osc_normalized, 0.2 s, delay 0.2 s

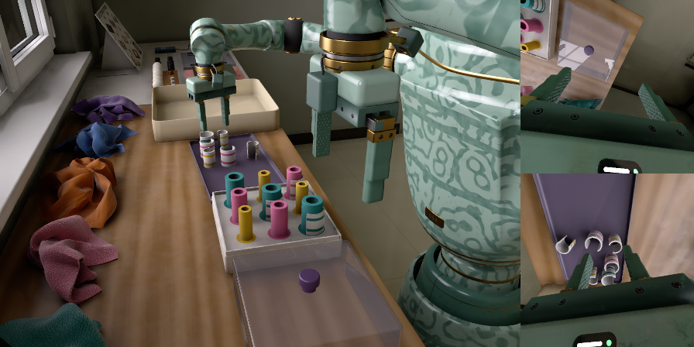R 529 -407 131, -1 -1 -100, 98 18 -1, 50. L 528 229 309, 0 0 -100, 0 100 0, 110. Base. Camera 774 638 552, -29 -83 -47, -94 34 -2

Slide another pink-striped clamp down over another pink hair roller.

[0.011, -0.165, -0.151, -0.004, 0.003, -0.230, 0.09, 0.000, 0.000, 0.000, 0.000, 0.000, 0.000, -1.00, 0.000, 0.000, 0.000]
